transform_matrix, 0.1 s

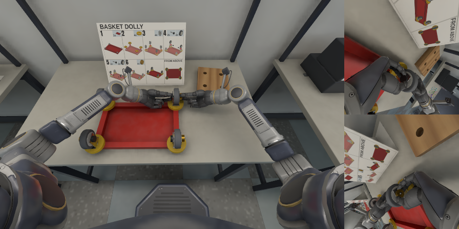R 535 -48 86, 0 100 -1, 53 -1 -85, 18, tips 14 29 124, 24 61 125, 6 64 125, -10 40 63, -21 39 57. L 534 14 86, 1 -100 0, -38 0 92, 17, tips 16 -30 124, 24 -61 125, 6 -63 125, -10 -40 63, -21 -39 57. Base. Head 0 57. Camera 104 0 598, 54 0 -84, 0 -100 0
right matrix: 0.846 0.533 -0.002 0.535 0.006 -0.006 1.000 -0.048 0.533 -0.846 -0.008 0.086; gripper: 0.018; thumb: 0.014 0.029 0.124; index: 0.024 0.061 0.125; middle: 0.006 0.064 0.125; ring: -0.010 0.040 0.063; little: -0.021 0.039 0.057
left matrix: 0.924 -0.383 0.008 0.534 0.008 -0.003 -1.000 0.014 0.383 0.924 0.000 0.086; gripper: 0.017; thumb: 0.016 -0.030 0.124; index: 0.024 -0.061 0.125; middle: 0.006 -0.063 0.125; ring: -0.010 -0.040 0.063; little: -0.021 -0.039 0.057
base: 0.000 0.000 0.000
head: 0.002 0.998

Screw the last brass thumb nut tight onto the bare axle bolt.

right matrix: 0.965 0.261 -0.004 0.534 0.006 -0.006 1.000 -0.046 0.261 -0.965 -0.007 0.086; gripper: 0.003; thumb: 0.018 0.059 0.112; index: 0.021 0.045 0.120; middle: 0.006 0.051 0.119; ring: -0.010 0.040 0.061; little: -0.020 0.040 0.055
left matrix: 0.924 -0.383 0.006 0.534 0.006 -0.001 -1.000 0.013 0.383 0.924 0.002 0.087; gripper: 0.002; thumb: 0.019 -0.060 0.111; index: 0.021 -0.045 0.119; middle: 0.006 -0.046 0.118; ring: -0.010 -0.040 0.061; little: -0.021 -0.039 0.055
